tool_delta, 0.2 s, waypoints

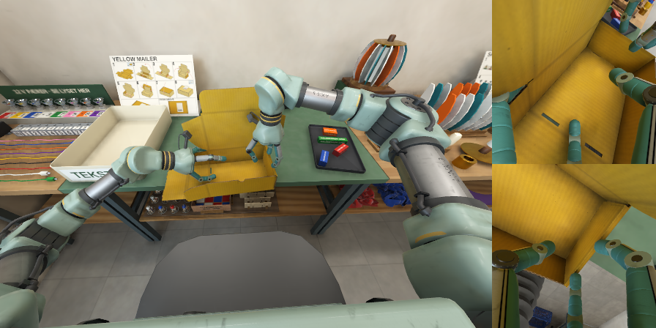R 70 409 404, 1 100 0, 99 -1 14, 58, tips 0 -36 146, 32 20 149, -31 21 150. L -116 450 421, 79 46 40, 60 -70 -39, 98, tips 0 58 147, 49 -28 147, -50 -27 147. Base. Camera 1330, 0 74 67, 100 0 0

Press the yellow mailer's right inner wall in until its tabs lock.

R501500518501501501498t500500500i500498498m500499498 L492493504501499502524t500500500i499503500m471472488 B500500500
